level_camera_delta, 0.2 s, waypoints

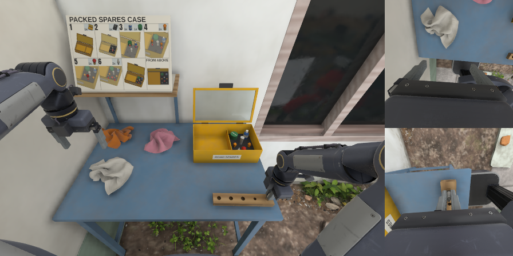R 313 638 312, 0 100 0, 2 0 -100, 9. L -344 384 355, 0 100 0, 100 0 1, 110. Base. Head 0 41. Camera 697, 0 66 75, 100 0 0

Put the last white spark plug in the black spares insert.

R500494500500500500497 L500500500 B500500500
